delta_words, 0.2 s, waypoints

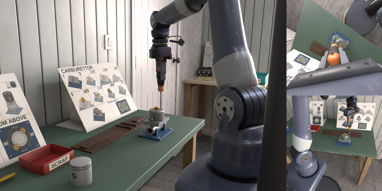R 74 145 1060, 2 100 1, 33 1 -94, 31. Base. Camera 382, 0 21 98, 100 0 0

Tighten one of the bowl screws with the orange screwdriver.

R down 1 cw 10 close 10 B500500500
